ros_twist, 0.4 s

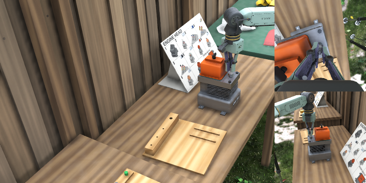R 577 21 218, 0 0 -100, -100 -10 0, 8. Base. Camera -441 1065 1088, 73 -39 -56, -53 -84 -11

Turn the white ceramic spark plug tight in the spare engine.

twist: {linear: {x: 0.002, y: 0.001, z: 0.000}, angular: {x: -0.01, y: 0.01, z: -2.06}}
gripper: {position: 0.000}
cmd_vel: {linear: {x: 0.000, y: 0.000}, angular: {z: 0.000}}
